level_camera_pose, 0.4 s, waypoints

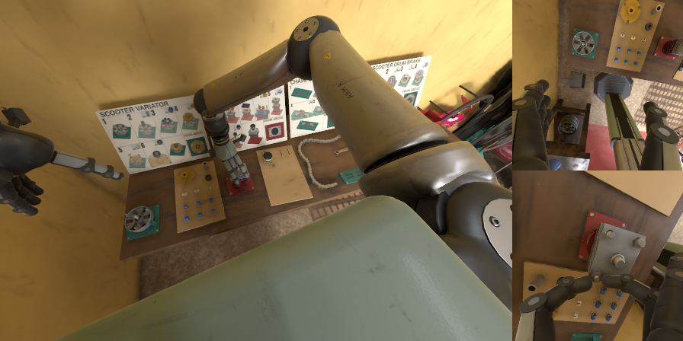R -109 602 407, 8 99 -10, 61 -13 -78, 11, tips 0 -16 128, 23 98 133, 0 13 130, -23 100 131. L -369 313 164, 0 100 0, 92 0 39, 126, tips 0 76 145, 23 -74 147, 0 -74 147, -23 -74 147. Base. Head -23 57. Camera 735, 0 84 54, 100 0 0
R473650352508599490561487422011t500500500i500500500m500500500r500500500 L408578291500600500592500539126t500500500i500500500m500500500r500500500 B500500500 E500500

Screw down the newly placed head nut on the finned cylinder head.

R473651352508599490564487424002t500503499i500502498m500496499
